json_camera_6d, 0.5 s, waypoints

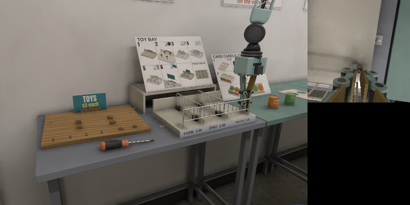R 437 20 1079, 0 95 31, 90 -13 41, 8. Base. Camera 411, 0 -95 -31
{"arm": {"position": [0.437, 0.020, 1.079], "rotation": [-0.429, -0.281, 0.859, 0.903, -0.128, 0.409], "gripper": 0.008}, "base": [0.000, 0.000, 0.000]}

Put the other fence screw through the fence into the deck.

{"arm": {"position": [0.437, 0.023, 1.080], "rotation": [-0.427, -0.283, 0.859, 0.904, -0.126, 0.408], "gripper": 0.023}, "base": [0.000, 0.000, 0.000]}
